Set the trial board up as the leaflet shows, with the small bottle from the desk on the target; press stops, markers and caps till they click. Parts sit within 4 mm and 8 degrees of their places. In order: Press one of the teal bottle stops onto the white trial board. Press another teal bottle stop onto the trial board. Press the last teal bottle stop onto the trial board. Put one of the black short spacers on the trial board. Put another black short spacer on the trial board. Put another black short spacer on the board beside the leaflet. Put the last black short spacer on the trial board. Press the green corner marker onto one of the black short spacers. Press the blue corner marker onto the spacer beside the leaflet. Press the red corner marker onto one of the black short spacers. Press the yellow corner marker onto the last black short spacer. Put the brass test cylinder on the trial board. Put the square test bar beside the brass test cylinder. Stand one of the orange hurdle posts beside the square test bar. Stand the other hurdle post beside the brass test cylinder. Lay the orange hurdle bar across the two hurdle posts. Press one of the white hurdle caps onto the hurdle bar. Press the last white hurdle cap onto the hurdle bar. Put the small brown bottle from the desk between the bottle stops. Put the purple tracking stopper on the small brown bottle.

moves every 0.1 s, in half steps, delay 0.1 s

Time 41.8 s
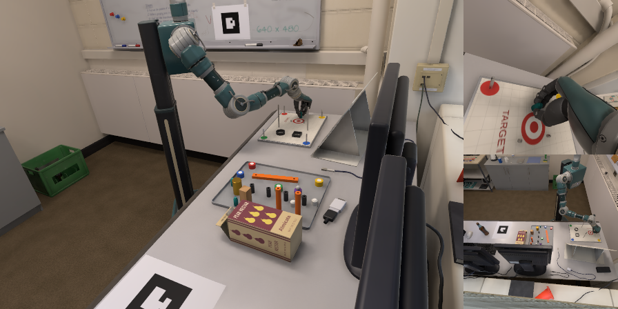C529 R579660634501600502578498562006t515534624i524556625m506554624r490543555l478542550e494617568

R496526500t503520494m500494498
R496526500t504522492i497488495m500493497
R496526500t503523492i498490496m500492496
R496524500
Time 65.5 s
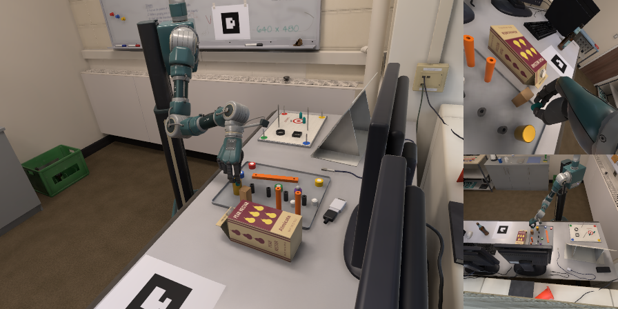C529 R493643468499600500474500403006t515536624i524558626m506557625r490542557l478542552e435622538

R573496597502446502500
R574504599502444500500
R572506599500444500500
R570508601500444498500e492500506
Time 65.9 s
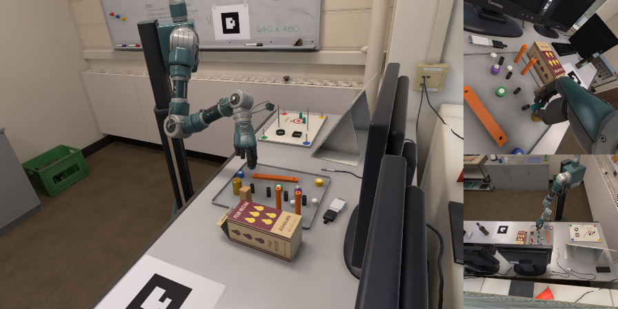C529 R507640486498600500510500400006t515536624i524558626m506557625r490542556l478542551e434623541

R568506603502444500500e494498500
R566506604502444500500e500498496
R564506604502444500500e506500496
R562506606500444498500e510500494
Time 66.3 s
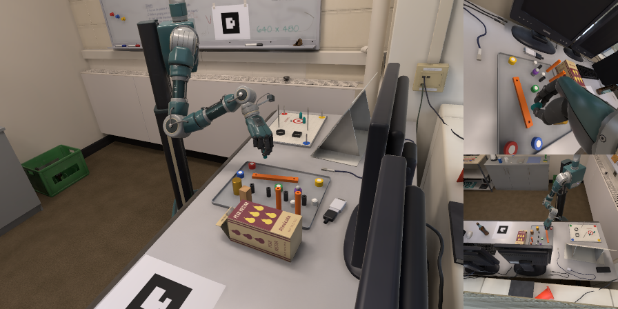C529 R520641506498600500547501412006t515536624i524558626m506557625r490542556l478542551e433623541

R560504606500444498500e514498491
R558504608502444498500
R556506608502444500500
R554506610502444500500
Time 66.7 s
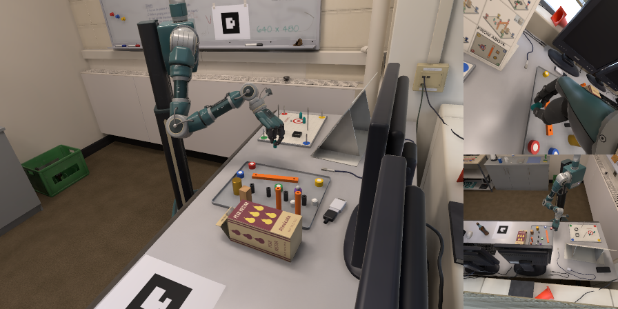C529 R532643527499600499577500436006t515536624i524558626m506557625r490542556l478542551e436623540

R552506612502444500500
R550506612502444498500
R548506612502444498500
R546504614502444498500
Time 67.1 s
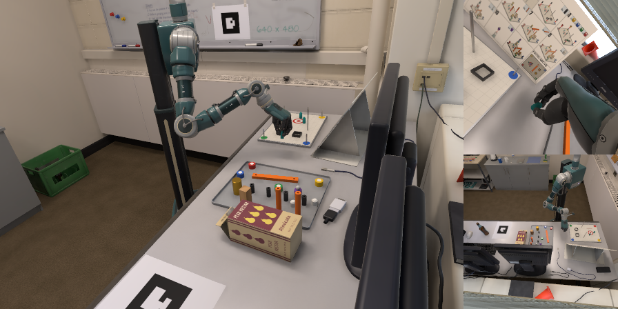C529 R543644549499600499595501470006t515536624i524558626m506557625r490542556l478542551e444623539

R544504614500444500500
R542506616500444500500
R540506616502444498500
R536506617502444498500
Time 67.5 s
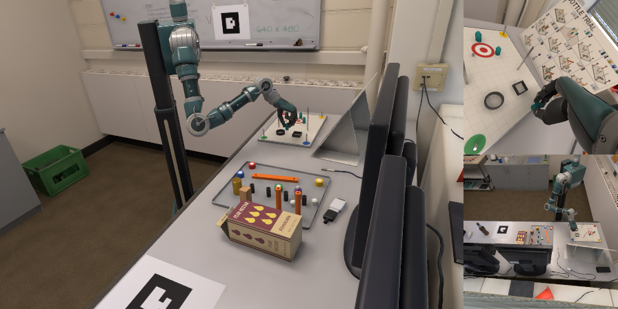C529 R552645572499600499600501508006t515536624i524558626m506557625r490542556l478542551e456623540

R534506617502444498500
R534506619502444500500
R532506619502446500500
R530504621502446500500
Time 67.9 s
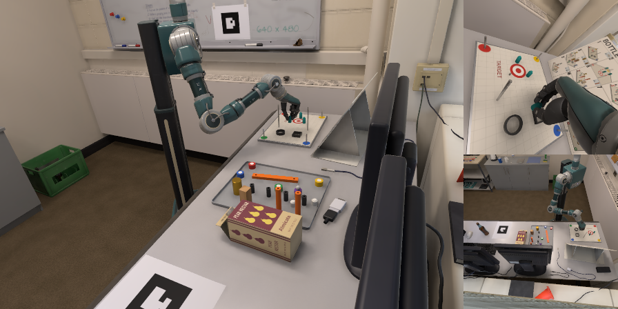C529 R558647595500600499589501545006t515536624i524558626m506557625r490542556l478542551e470622544

R526510613502448498500
R520522601500454498500
R513534577500466500500
R508538548502480500500
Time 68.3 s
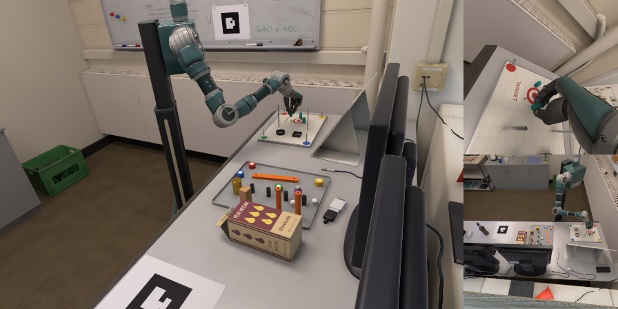C529 R563649618500600499568500574006t515536624i524558626m506557625r490542556l478542551e483620553

R503532520502490500500
hold
hold
hold
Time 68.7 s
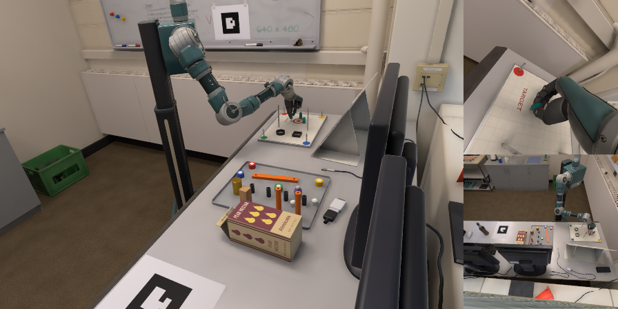C529 R564655624500600500560500580007t515536624i524558626m506557626r490542556l478542551e486620557

R500500502
Rt500516495m500493496l500500499
R498500502500500498500
R498502500504500496500
R496506498506500494500
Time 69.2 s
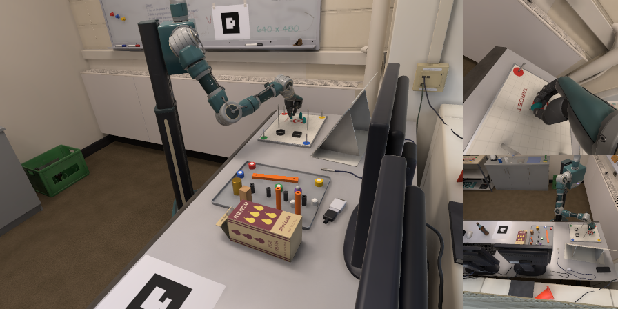C529 R565655624501600500560499580007t515536625i524558626m506557625r490542556l478542551e486620557

R498508498t501513495i498492497m500494497r500501500
R498506500502500498500t501511497i499493498
R500506502
R498508502m499495498
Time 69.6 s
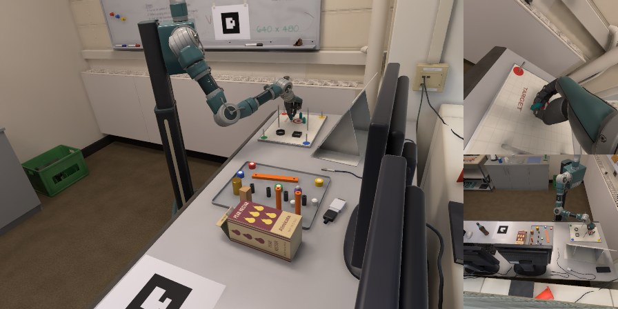C529 R565657624503600503560496580007t515535625i524558626m507557625r490543556l478542551e484621556

R498508502t501512496
hold
hold
hold
